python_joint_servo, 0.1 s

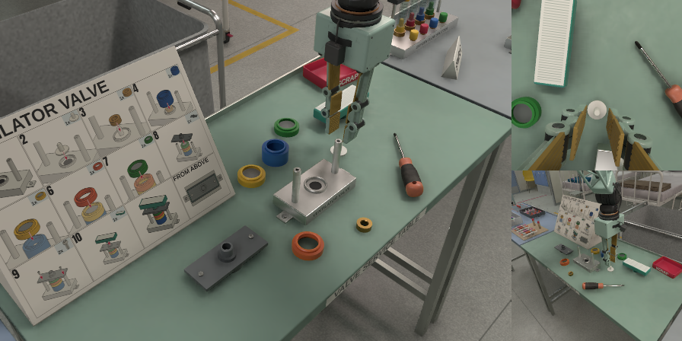R joints -19 51 82 0 47 110, 889 296 68, 0 0 -100, -100 1 0, 34. Torso joints 156. Camera 379 1066 736, 53 -54 -66, -71 -70 0
arm.servo_j([-0.332, 0.896, 1.429, 0.000, 0.817, 1.913])
arm.gripper.move(0.034)
torso.move(0.156)

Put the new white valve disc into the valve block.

arm.servo_j([-0.332, 0.903, 1.431, 0.002, 0.809, 1.913])
